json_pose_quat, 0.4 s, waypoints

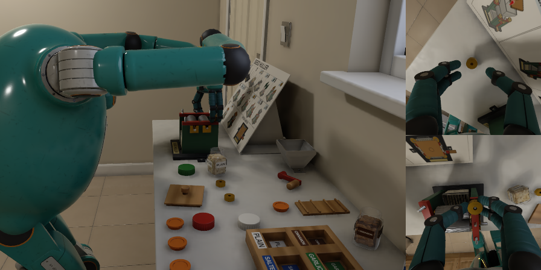R 489 -67 951, 4 -4 -100, -35 -94 2, 14, tips 0 -16 144, 12 16 146, -12 16 146. L 621 231 873, 0 0 -100, 41 -91 0, 45, tips 0 32 145, 12 -31 147, -12 -30 147. Base. Camera -103 -1102 1284, 45 84 -32, 89 -46 2
{"right": {"position": [0.489, -0.067, 0.951], "rotation": [0.017, 0.984, -0.177, 0.026], "gripper": 0.014, "thumb": [0.000, -0.016, 0.144], "index": [0.012, 0.016, 0.146], "middle": [-0.012, 0.016, 0.146]}, "left": {"position": [0.621, 0.231, 0.873], "rotation": [0.002, -0.978, -0.210, -0.002], "gripper": 0.045, "thumb": [0.000, 0.032, 0.145], "index": [0.012, -0.031, 0.147], "middle": [-0.012, -0.030, 0.147]}, "base": [0.000, 0.000, 0.000]}

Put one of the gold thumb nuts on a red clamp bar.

{"right": {"position": [0.489, -0.067, 0.960], "rotation": [0.018, 0.984, -0.176, 0.024], "gripper": 0.022, "thumb": [0.000, -0.019, 0.144], "index": [0.012, 0.019, 0.146], "middle": [-0.012, 0.019, 0.146]}, "left": {"position": [0.621, 0.231, 0.871], "rotation": [0.002, -0.978, -0.210, -0.001], "index": [0.012, -0.031, 0.146]}}
